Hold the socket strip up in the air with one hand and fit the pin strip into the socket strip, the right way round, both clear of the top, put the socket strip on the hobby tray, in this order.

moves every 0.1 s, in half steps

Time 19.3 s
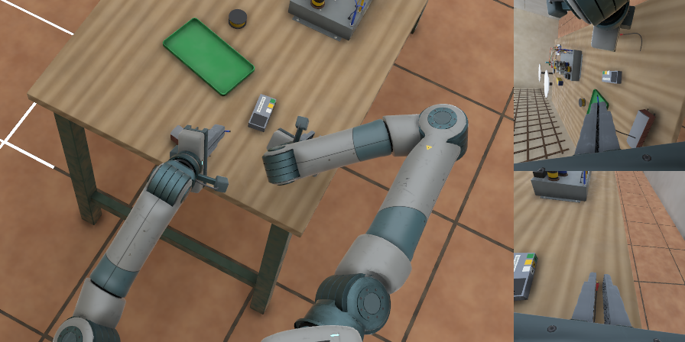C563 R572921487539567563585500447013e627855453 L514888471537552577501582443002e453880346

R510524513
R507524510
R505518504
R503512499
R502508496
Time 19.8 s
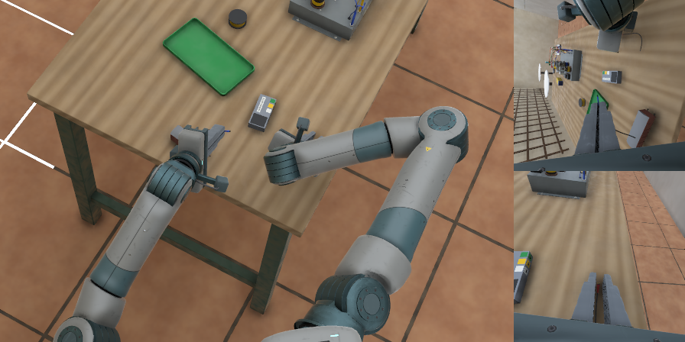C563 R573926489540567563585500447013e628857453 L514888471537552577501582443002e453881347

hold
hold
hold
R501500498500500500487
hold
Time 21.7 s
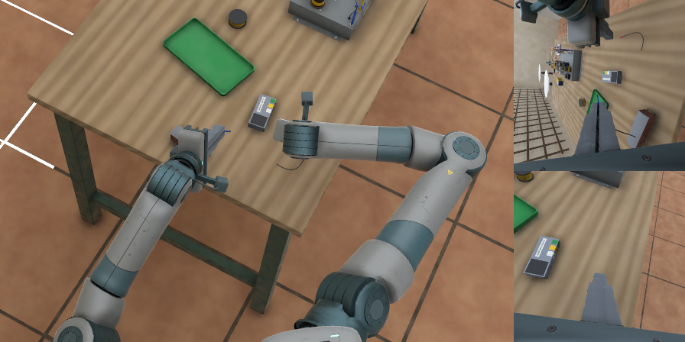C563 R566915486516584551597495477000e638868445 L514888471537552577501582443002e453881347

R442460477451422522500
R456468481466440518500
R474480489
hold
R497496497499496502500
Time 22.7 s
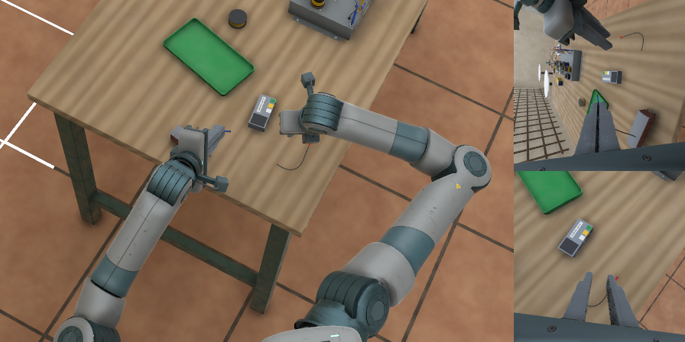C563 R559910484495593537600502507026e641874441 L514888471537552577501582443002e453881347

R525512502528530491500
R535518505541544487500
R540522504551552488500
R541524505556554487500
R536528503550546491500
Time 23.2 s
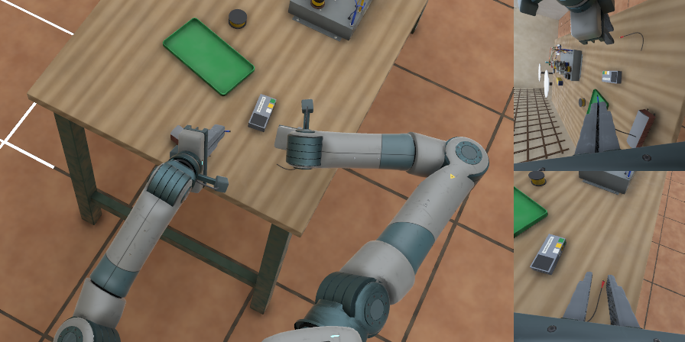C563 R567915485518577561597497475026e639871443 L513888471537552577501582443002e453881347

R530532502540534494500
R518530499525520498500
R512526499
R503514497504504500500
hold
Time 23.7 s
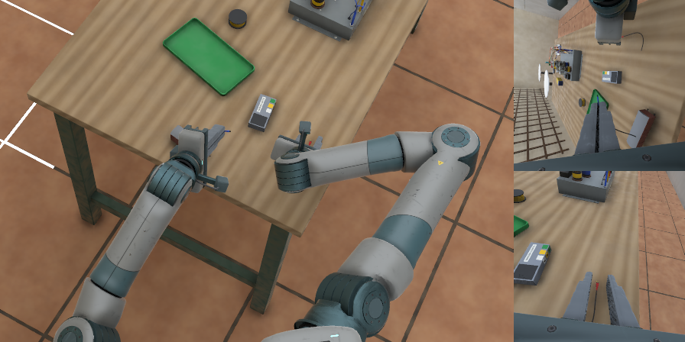C563 R570921486527567569593500463026e635865448 L514888471537552577501582443002e453881347

hold
R501498498
R501498498
hold
R502500501500500500487
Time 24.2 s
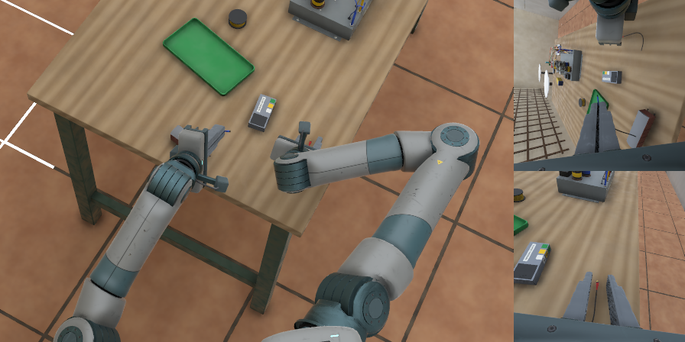C563 R570921486528567569593500463026e634865448 L514888471537552577501582443002e453881347

R504504506
R506512511
R507520514
R505524513e503500499
R503522508e502498501
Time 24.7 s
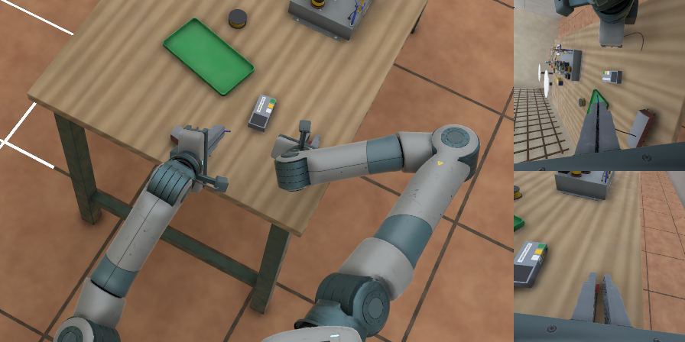C563 R571925489528567569593500463013e635865447 L514888471537552577501582443002e453881347

R501516503e501494503
R501510498e501494503
Re499496502
hold
hold
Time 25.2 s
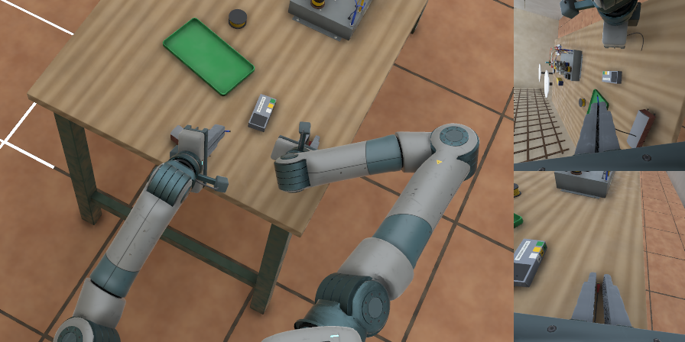C563 R571927489528567569593500463013e635865448 L514888471537552577501582443002e453881347

hold
hold
R501500498500500500487
hold
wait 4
R501494498
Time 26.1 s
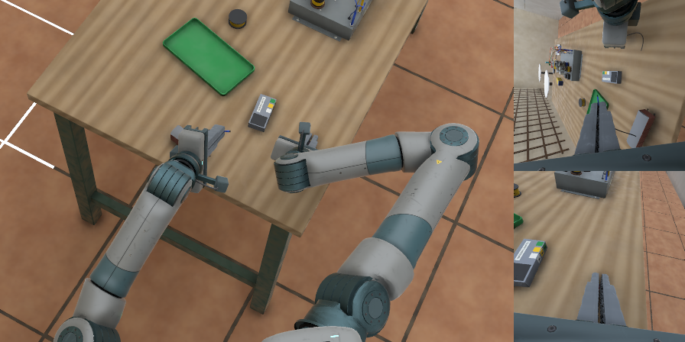C563 R571926489528567569593500463004e635865448 L514888471537552577501582443002e453881347

R501484498497498501500
R497466497495494502500
R492450494490490502500
R481444489481476503500e532526472
R467444485472462505500e537536466
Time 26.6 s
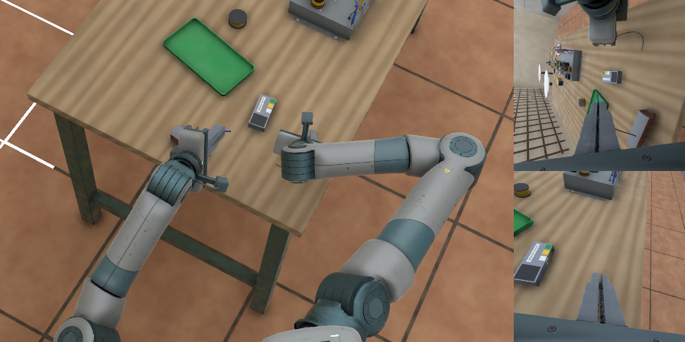C563 R569919488521572566596499471004e638869444 L514888471537552577501582443002e453881347

R455450482461444509500e538544458
R446452478455432513500
R441454476454422519500
R436454472455416522500
R436452472460414526500
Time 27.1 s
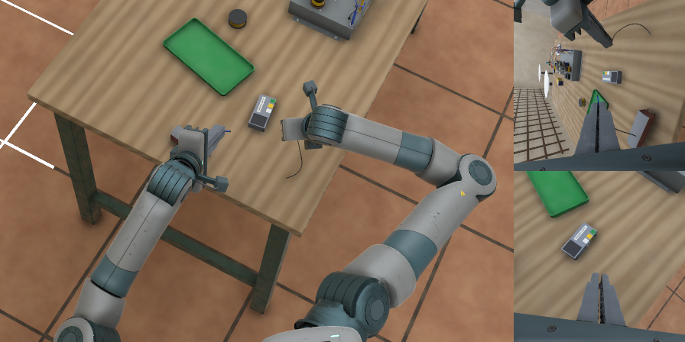C563 R557910484485590541598507520004e644877437 L514888471537552577501582443002e453881347

R435450469465412530500
R437446470470412537500e497516497
R438444468475414542500
R440442467480416546500
R440440467482418551500
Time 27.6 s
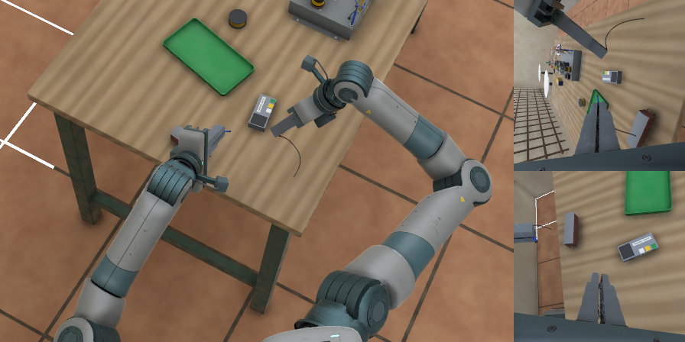C563 R544900478448586501563538568004e644881437 L514888471537552577501582443002e453881347

R442438468487420555500
R444438469489424559500
R443442471494432559500
R443448475494444552500
R443460479497460540500
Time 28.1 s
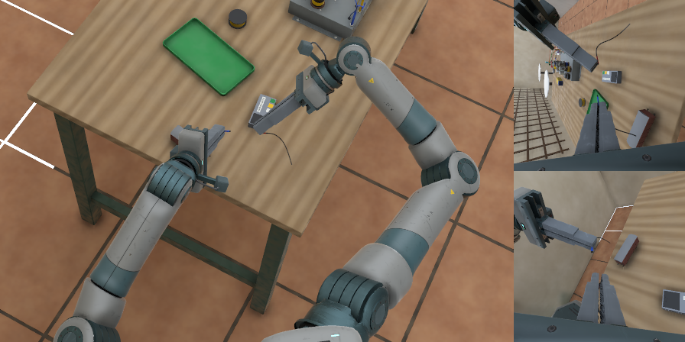C563 R533889472428560464506557582004e638882441 L514888471537552577501582443002e453881347

R447472486499476528500
R457484490500488515500
R468492493
R483496495
hold
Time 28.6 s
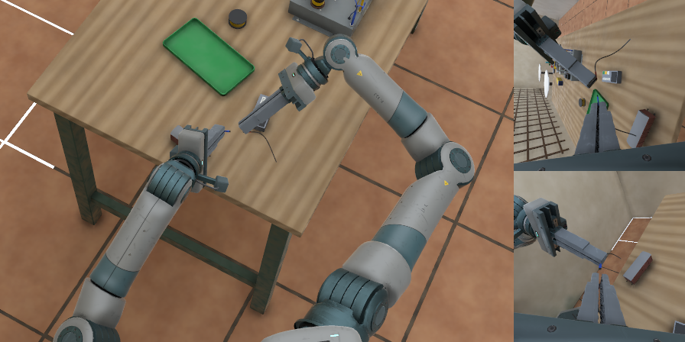C563 R525887471426553458494557582004e634879445 L513888471537552577501582443002e453881347

hold
hold
R493494497
R486492498
R479492497
R477496497
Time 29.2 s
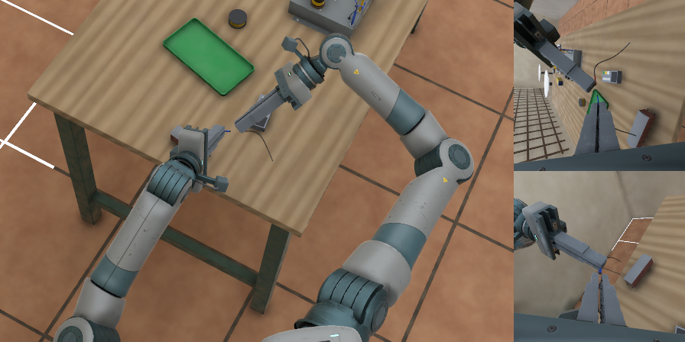C563 R522886471426553458494557582004e633877446 L513888471537552577501582443002e453881347

R482498496
R488496497
R493496497
hold
hold
hold
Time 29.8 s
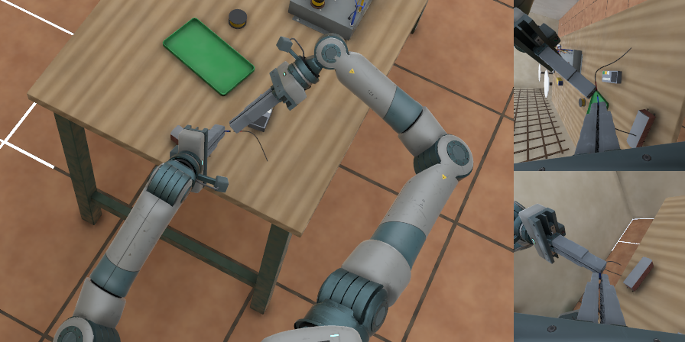C563 R520886471426553458495557582004e633875447 L514888471537552577501582443002e453881347

hold
R499498497
R497498497
R495498496
R493496497
R493496497
R493496497
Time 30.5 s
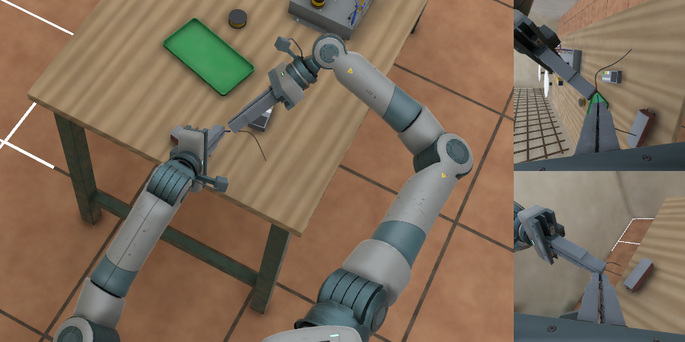C563 R519886471426553458495557582004e632874448 L513888471537552577501582443002e453881347

R493498497
R491498496499500502500
R491496496
R491496496
R491496496
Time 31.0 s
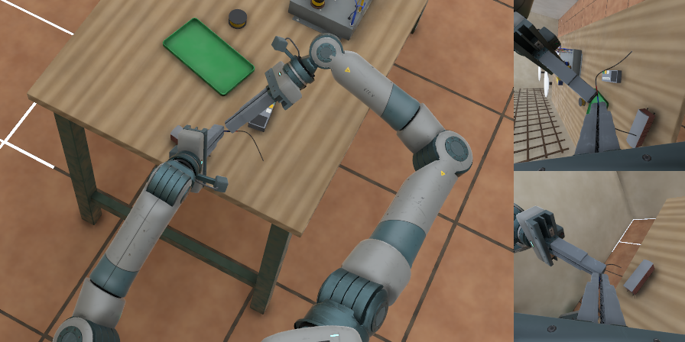C563 R518886471426553458494558582004e632873448 L513888471537552577501582443002e453881346

R491496496
R491496496
R491496496e498482505
R491496496e498482505
Re498488504
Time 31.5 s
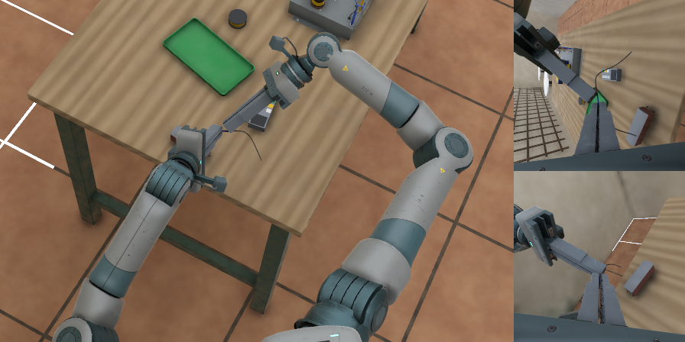C563 R517886471427553457494558582004e631870449 L512888471536553577501582443002e452881346

hold
R498496495
R502498496
R504498495
R504498495
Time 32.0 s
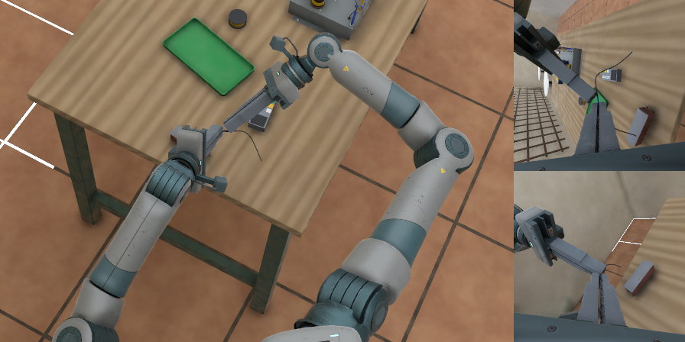C563 R517886471427553457494557582004e632871449 L513888471536553577501582443002e452881346

hold
hold
hold
R502498496
R503498497
hold
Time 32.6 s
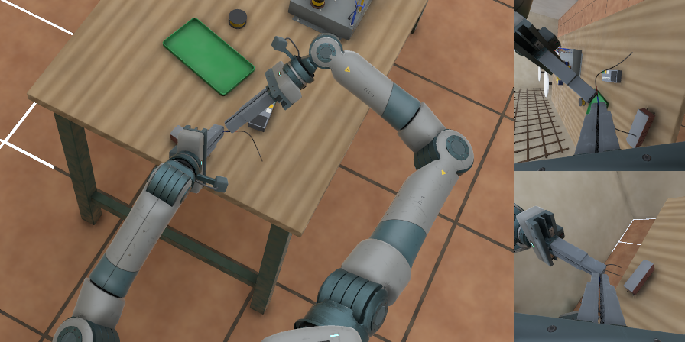C563 R518886471426553458494557582004e632872448 L513888471537553577501582443002e453881347

R503498497
R503498497
hold
hold
R500498496
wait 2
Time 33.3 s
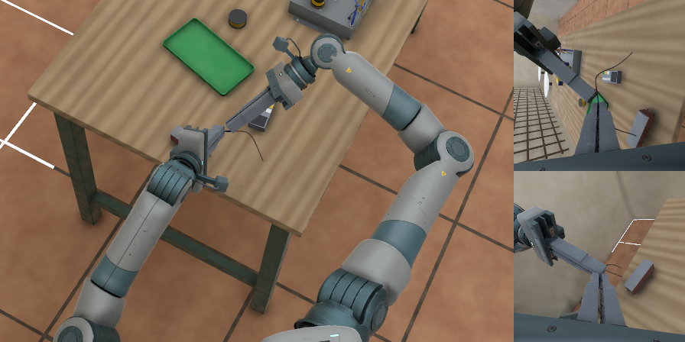C563 R518886471426552458494558582004e632872448 L513888471537552577501582443002e453881347

hold
L502496496500500500510
L501496498500500500507
hold
hold
L502498496
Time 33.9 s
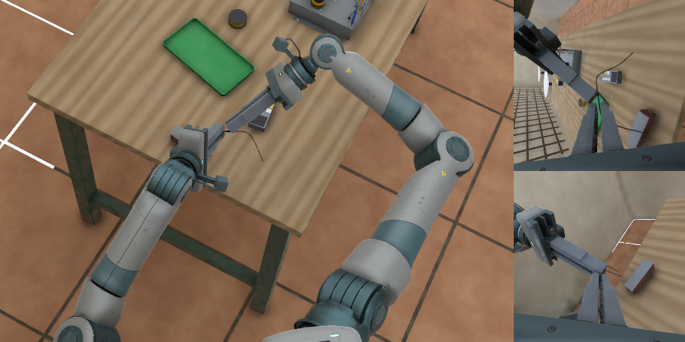C563 R518886471426552458494558582004e632872448 L513888471537553576501582443007e453880347

hold
hold
R503496497 L498496495
R505496498 L497494492
R513496499 L489488484
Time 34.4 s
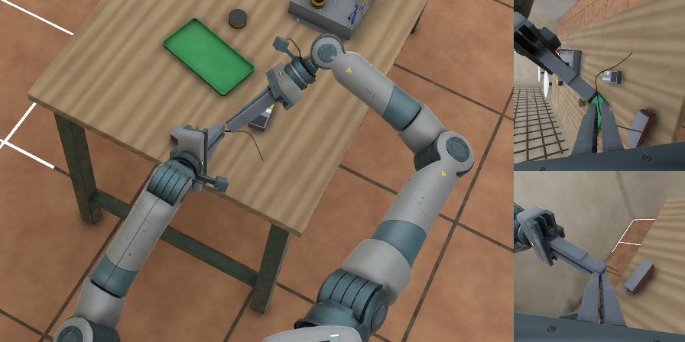C563 R518886471426552458494558582004e632873448 L513888471537553577501582443007e452881346

R523494503501502498500 L482482472
R526494520506506496500 L470472458
R522496545512514492500 L462464448
R504502580521528487500 L461460444
R484508615530540482500 L462464446
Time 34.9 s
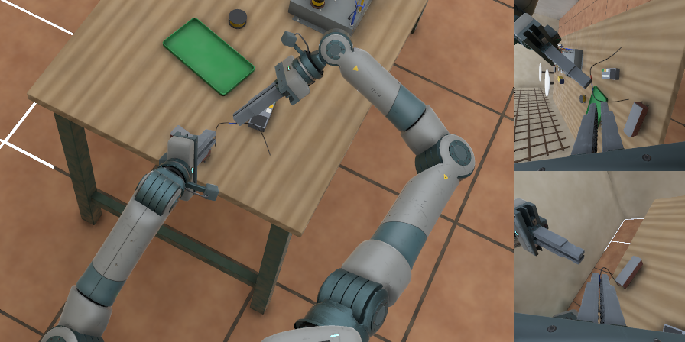C563 R522886478425557466502553585004e633874447 L508883463537552577501582443007e445880342

R467512645538550478500 L471472457
R458516665544556475500 L479478469e475490482
R454524670545556478500
R455532666543552482500
R457544656540548485500
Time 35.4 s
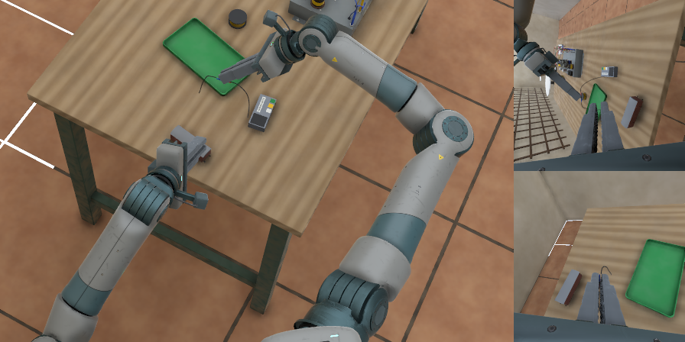C563 R514891510431572509539526588004e627857453 L503879457537552577501582443007e440879338

R462552647534542487500
R463560634532538488500e411402537
R466566623529534489500e399414536
R472572599524528491500
R478574575518520495500
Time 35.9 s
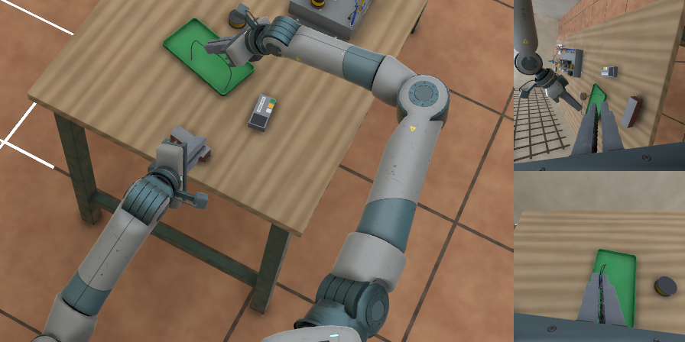C563 R506904537445573541563504578004e611837460 L503879457537553577501582443007e440879338

R487572545
R495568522507506499500
R499554506
R501538498
hold
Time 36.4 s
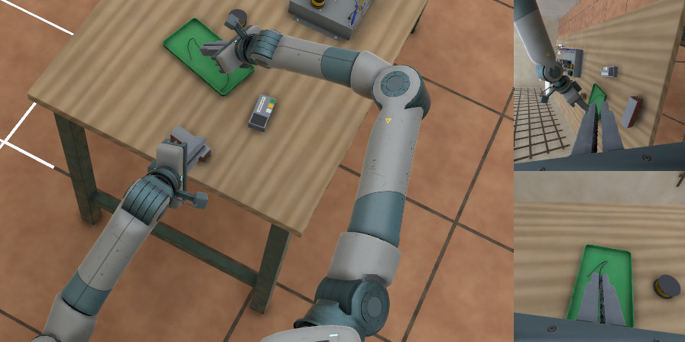C563 R504917544448571547567500574004e601836463 L503879457537553577501582443007e440879338

R500506496
hold
hold
hold
R507502505
R511508516
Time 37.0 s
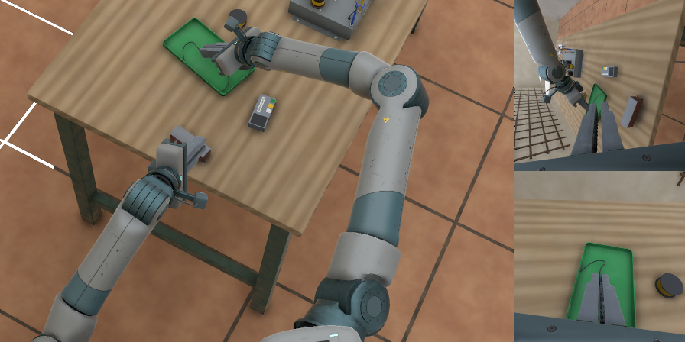C563 R504918544448571547567500574004e601836463 L503879457537553577501582443007e440879338

R514518522
R516526524e473506508
R512530516
R508526508
R503518499
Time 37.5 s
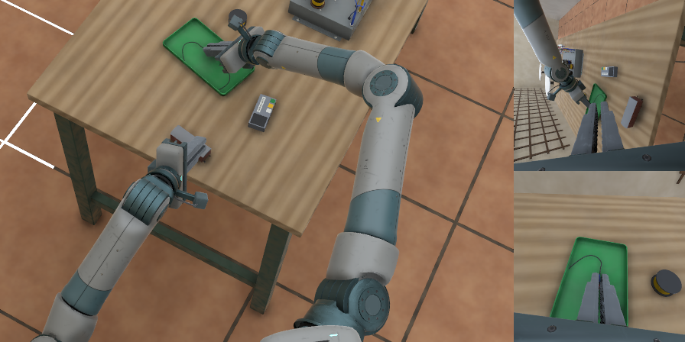C563 R506924549448571547567500574004e597837464 L503879457537553577501582443007e440879338

R500510496e483500504
Re482500505
hold
hold
hold
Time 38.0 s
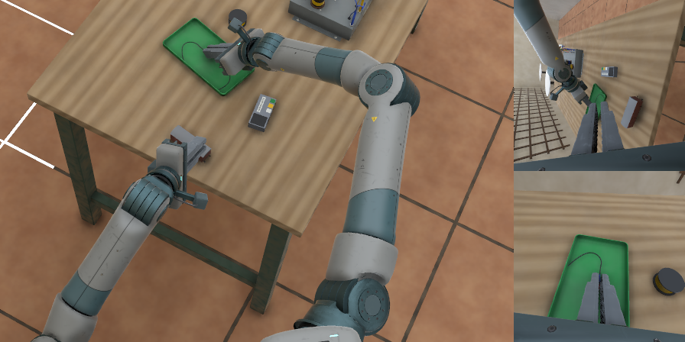C563 R506925549448571548567500574004e596836464 L503879457537553577501582443007e440879338

R502498496500500500524
hold
hold
hold
hold
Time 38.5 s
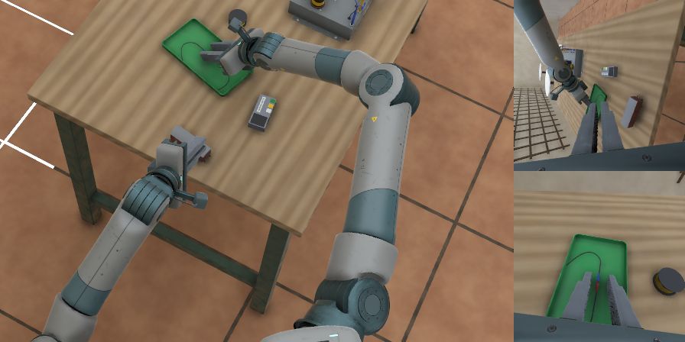C563 R506926549448571547567500574028e596837464 L503879457537553577501582443007e440879338

hold
R501494494
R502486495
R504474491
R511452485
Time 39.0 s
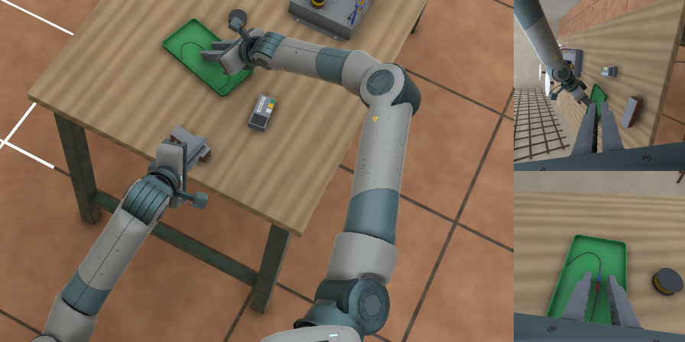C563 R507924549448571547567500574028e597836464 L503879457537553576501582443007e440879338

R519432476
R534418463e580508478
R548414451e605534470
R550426452e598548471
R542442459
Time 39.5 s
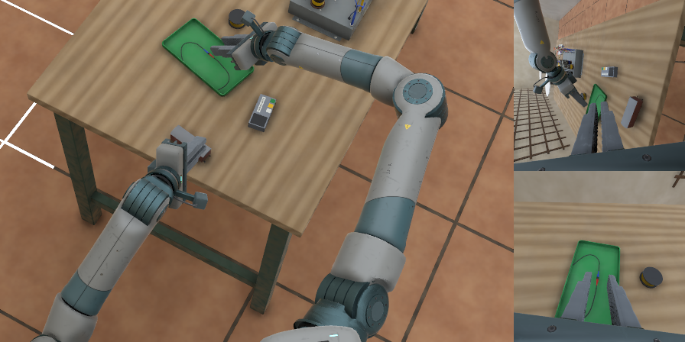C563 R514910542448571548567500574028e614839459 L503879457537553576501582443007e440879338

R525464472
R512482483498500499500
R504492491
hold
hold
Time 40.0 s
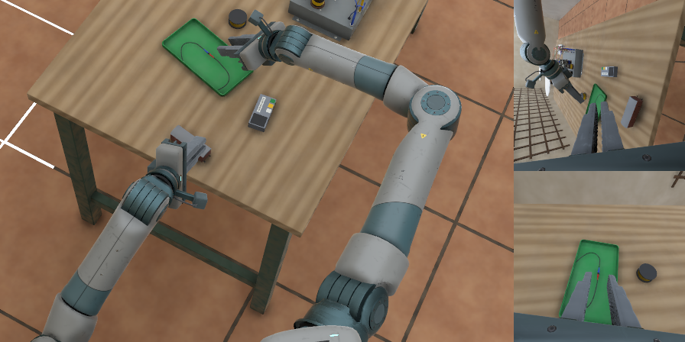C563 R517906539448571547567500574028e620844457 L503879457537553577501582443007e440879338

hold
hold
hold
R502496495
hold
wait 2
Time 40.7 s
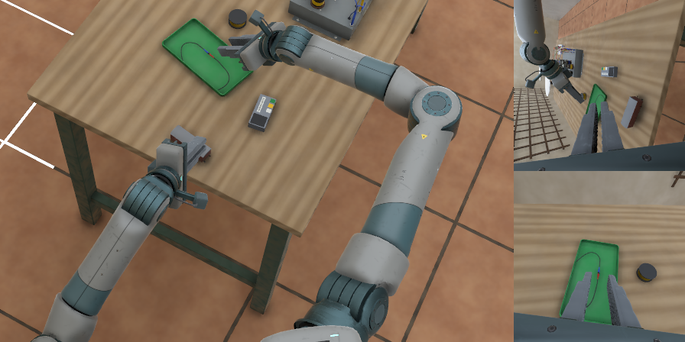C563 R517906539448571547567500574028e620844457 L503879457537553577501582443007e440879338

R502496496
hold
hold
hold
hold
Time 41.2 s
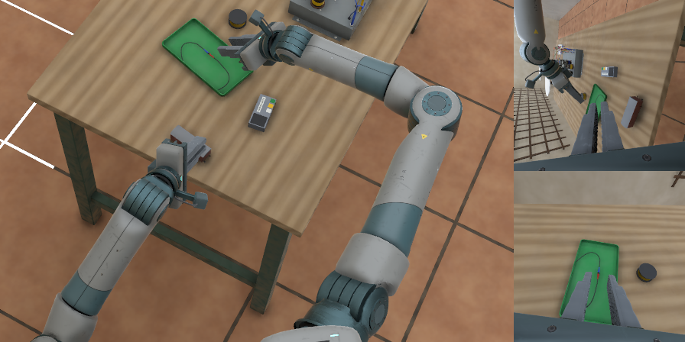C563 R517906539448571547567500574028e620844457 L503879457537553577501582443007e440879338

done
